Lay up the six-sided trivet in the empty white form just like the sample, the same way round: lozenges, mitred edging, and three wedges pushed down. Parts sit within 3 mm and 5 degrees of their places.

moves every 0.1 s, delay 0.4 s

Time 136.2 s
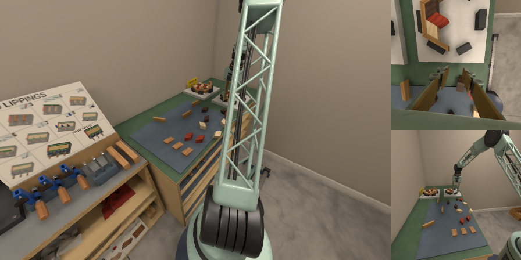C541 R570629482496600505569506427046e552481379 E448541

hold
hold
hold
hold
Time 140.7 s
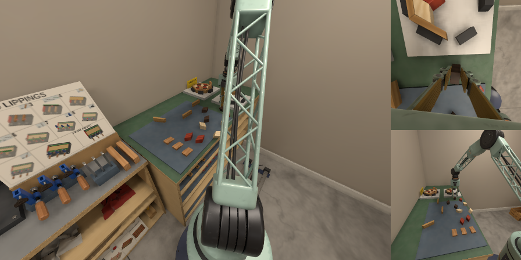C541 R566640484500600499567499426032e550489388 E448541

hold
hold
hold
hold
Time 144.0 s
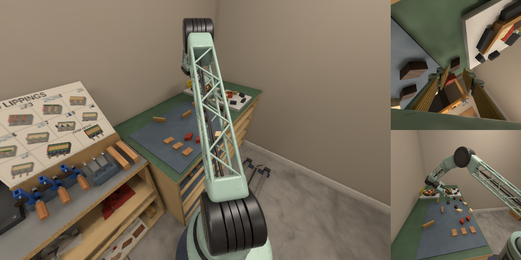C541 R550632486570564468570447548049e507521412 E448541

hold
hold
hold
hold
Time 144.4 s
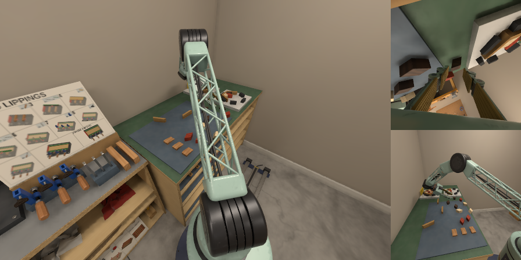C541 R549634486575556466564450559049e504527415 E448541

R504503498500501499500
R508506497501502499500
R511508496
R511508494
R511508495
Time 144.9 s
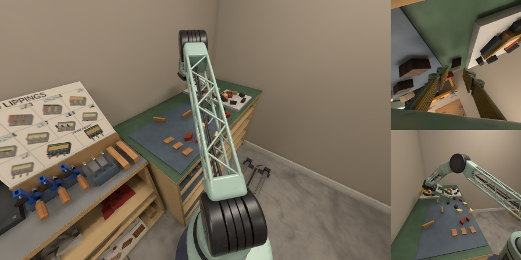C541 R550634486576556466564450559049e505527415 E448541

R511508496
R509507496
R507505496
R505503497
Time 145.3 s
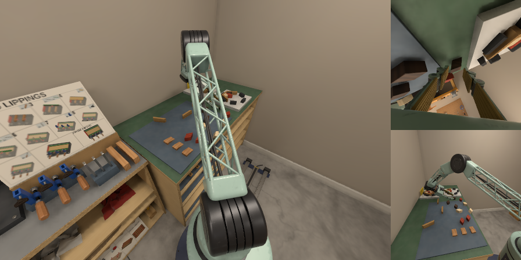C541 R554638484576555465564449557049e507527415 E448541

R503502499
R501501500
R500500500500500500480
hold
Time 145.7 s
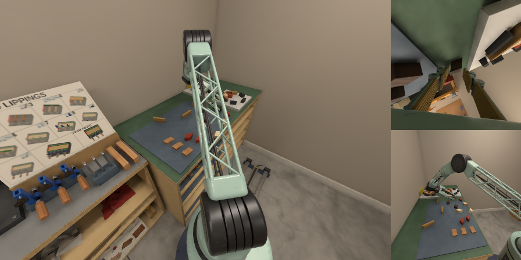C541 R558641482576555465564449557049e509527415 E448541

R500500500
hold
hold
hold
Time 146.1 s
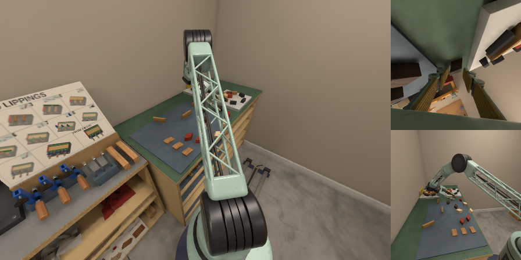C541 R558641482576556465564449557043e509527415 E448541

R500500500500500500492
hold
hold
R500494500
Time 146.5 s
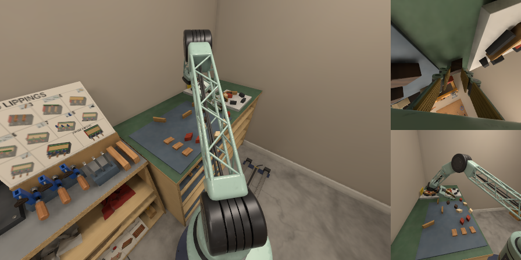C541 R558641482576556465564449557035e509527415 E448541

R500486500
R500481499500499503500
R500481499500499506500
R499486496499498511500
R498493493499496516500
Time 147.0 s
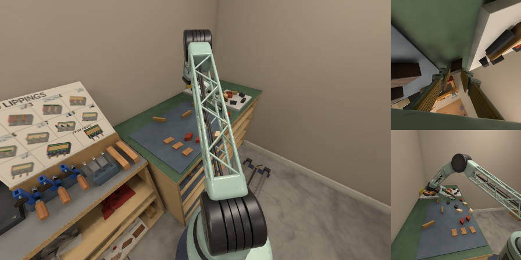C541 R558639482576555465564449557035e509525414 E448541

R499497491499495519500
R499497491500495520500
R498498491500495520500
R498499490501495520500
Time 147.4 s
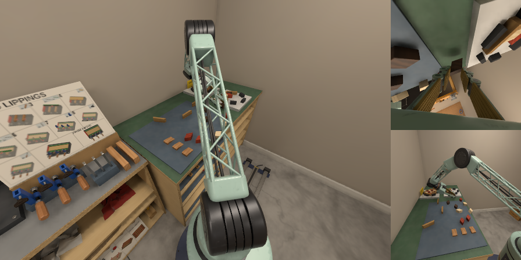C541 R558632480568565468568460561035e513514408 E448541

R498499490501494520500
R498498491502494520500
R498499491502494519500
R499500490502493519500
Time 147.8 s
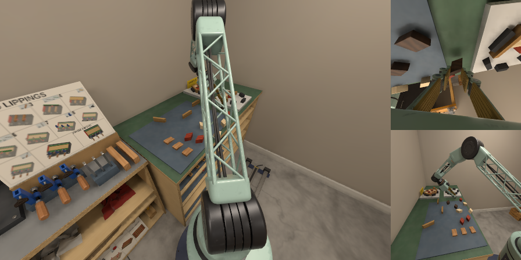C541 R557632477553580472570477567035e522500399 E448541

R499500491503493519500
R499499491503493519500
R498499490504492519500
R498500490504492519500
